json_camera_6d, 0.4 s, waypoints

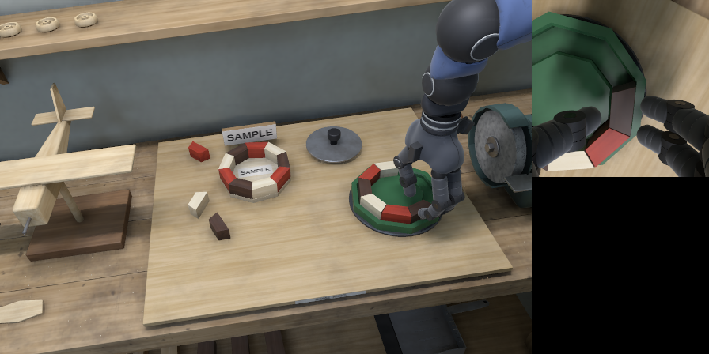R 299 40 854, 8 71 70, 46 60 -66, 35, tips 0 -30 176, 15 28 178, -15 27 178. Base. Camera 737, -8 -72 -69
{"arm": {"position": [0.299, 0.040, 0.854], "rotation": [0.886, -0.372, 0.278, 0.457, 0.598, -0.658], "gripper": 0.035, "thumb": [0.000, -0.030, 0.176], "index": [0.015, 0.028, 0.178], "middle": [-0.015, 0.027, 0.178]}, "base": [0.000, 0.000, 0.000]}

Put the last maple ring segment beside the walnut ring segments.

{"arm": {"position": [0.215, 0.015, 0.847], "rotation": [0.817, -0.451, 0.360, 0.571, 0.542, -0.616], "gripper": 0.041, "thumb": [0.000, -0.032, 0.176], "index": [0.015, 0.032, 0.178], "middle": [-0.015, 0.031, 0.178]}, "base": [0.000, 0.000, 0.000]}
